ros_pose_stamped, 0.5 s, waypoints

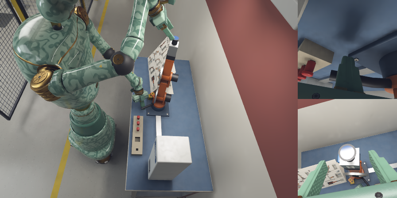R 537 44 665, 66 0 -75, -1 -100 0, 75. L 451 -8 48, 30 -50 -81, 87 49 1, 0. Base. Camera 388 -676 1147, 8 56 -82, 100 0 9
right_pose: {position: {x: 0.5370, y: 0.0436, z: 0.6647}, orientation: {x: 0.935, y: -0.003, z: 0.355, w: 0.001}}
right_gripper: {position: 0.0746}
left_pose: {position: {x: 0.4505, y: -0.0084, z: 0.0480}, orientation: {x: 0.481, y: 0.821, z: -0.149, w: 0.269}}
left_gripper: {position: 0.0000}
base: {forward: 0.0000, left: 0.0000, turn_left: 0.000}

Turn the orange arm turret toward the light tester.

right_pose: {position: {x: 0.5365, y: 0.0432, z: 0.6648}, orientation: {x: 0.935, y: -0.003, z: 0.356, w: 0.000}}
left_pose: {position: {x: 0.4557, y: -0.0245, z: 0.0514}, orientation: {x: 0.487, y: 0.816, z: -0.155, w: 0.270}}
base: {forward: 0.0002, left: 0.0001, turn_left: 0.000}
